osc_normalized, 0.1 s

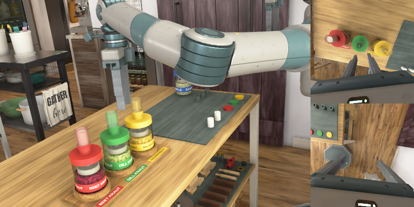R 348 -464 278, 0 0 -100, 0 -100 0, 128. L 533 531 231, 0 1 -100, 35 -94 -1, 40. Base. Camera -35 1207 532, 53 -78 -34, -84 -53 -10

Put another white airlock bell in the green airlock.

[0.000, -0.002, -0.001, 0.000, 0.000, 0.000, -1.00, -0.039, -0.153, -0.066, -0.002, 0.005, -0.027, 0.38, 0.000, 0.000, 0.000]
